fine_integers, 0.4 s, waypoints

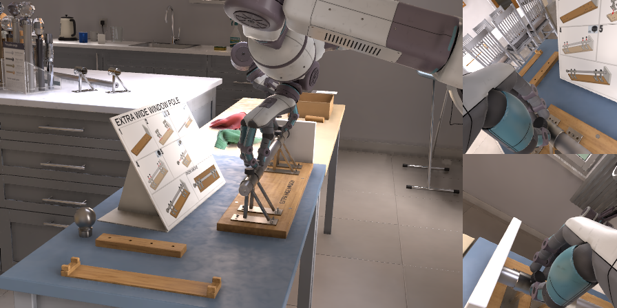R 718 -365 146, -7 0 -100, -99 -7 7, 14, tips 21 40 153, 34 75 155, 9 74 154. L 626 63 146, 2 6 -100, -32 -95 -7, 14, tips 21 -40 153, 34 -74 155, 9 -76 154. Base. Camera 93 1379 533, 40 -88 -26, -91 -42 3
71846,-36500,14631,22679,-21038,-757,1406,2063,3979,15290,3438,7490,15527,886,7359,15426,62638,6291,14567,-30364,4953,-127,1411,2145,-4017,15286,3362,-7376,15480,874,-7559,15420,0,0,0

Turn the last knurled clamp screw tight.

71779,-36583,14582,18305,-25044,-874,22,2238,5218,14939,3288,6763,15315,859,6845,15231,62590,6275,14572,-28883,10660,-320,92,2315,-5404,14876,3209,-6613,15247,861,-6973,15200,-40,-19,2
